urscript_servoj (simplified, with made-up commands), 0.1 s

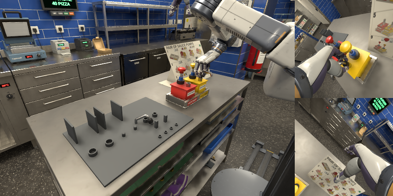R joints 113 24 -68 72 -107 101 -136, 621 -125 446, 0 0 -100, 100 0 0, 96, tips 15 -12 123, 21 106 124, 4 106 125, -13 107 122, -28 104 102. L joints 116 -1 -109 109 92 -97 152, 421 -23 138, 1 0 -100, -67 -74 -1, 13, tips 15 -32 124, 25 -61 125, 5 -59 124, -10 -43 56, -22 -42 51. Torso joints 658. Base. Camera 199 843 421, 50 -74 -45, -83 -56 0
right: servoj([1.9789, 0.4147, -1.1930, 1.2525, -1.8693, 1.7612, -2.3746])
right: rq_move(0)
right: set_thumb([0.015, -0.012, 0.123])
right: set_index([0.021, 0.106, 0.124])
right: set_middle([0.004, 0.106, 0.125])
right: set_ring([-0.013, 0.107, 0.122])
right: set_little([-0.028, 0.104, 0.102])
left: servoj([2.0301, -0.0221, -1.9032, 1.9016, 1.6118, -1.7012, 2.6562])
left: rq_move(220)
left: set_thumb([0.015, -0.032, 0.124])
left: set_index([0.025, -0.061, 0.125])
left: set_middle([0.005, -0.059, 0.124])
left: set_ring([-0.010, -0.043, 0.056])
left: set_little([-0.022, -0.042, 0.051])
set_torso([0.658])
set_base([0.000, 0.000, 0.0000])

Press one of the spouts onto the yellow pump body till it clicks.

right: servoj([1.9772, 0.4114, -1.1946, 1.2410, -1.8707, 1.7571, -2.3816])
left: servoj([2.0088, -0.0314, -1.9213, 1.8932, 1.5967, -1.6873, 2.6599])
left: rq_move(255)
left: set_thumb([0.020, -0.060, 0.112])
left: set_index([0.022, -0.045, 0.120])
left: set_middle([0.005, -0.048, 0.119])
left: set_ring([-0.011, -0.042, 0.056])
left: set_little([-0.022, -0.042, 0.050])
set_base([0.000, 0.000, -0.0001])
